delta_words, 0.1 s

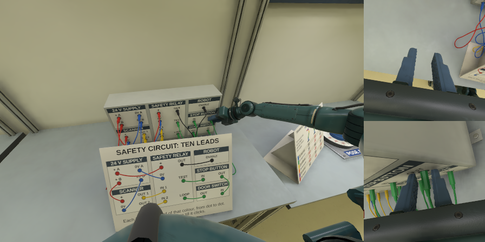R 162 452 547, -57 67 48, 81 57 16, 22. L -478 216 131, -9 90 43, 98 0 20, 25. Base. Head -12 40. Camera 582, 0 64 77, 100 0 0

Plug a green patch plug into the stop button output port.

R right 3 up 4 near 2 L right 0 B500500500
